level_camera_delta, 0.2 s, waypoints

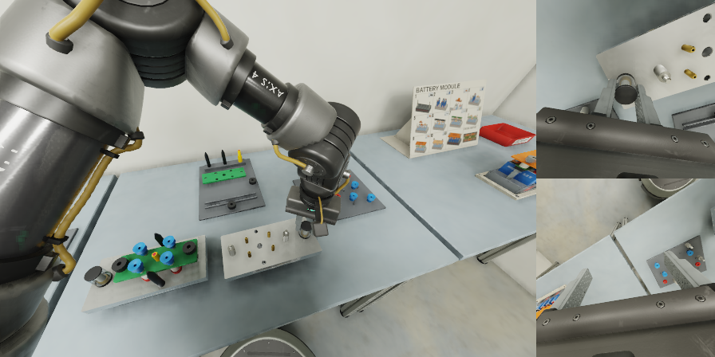R 463 140 198, 0 100 0, -100 0 2, 110. L 99 411 252, 0 100 0, -94 0 33, 29. Base. Head 1 43. Camera 1352, 0 68 73, 100 0 0

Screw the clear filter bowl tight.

R500500500 L500500500500500500515 E499500
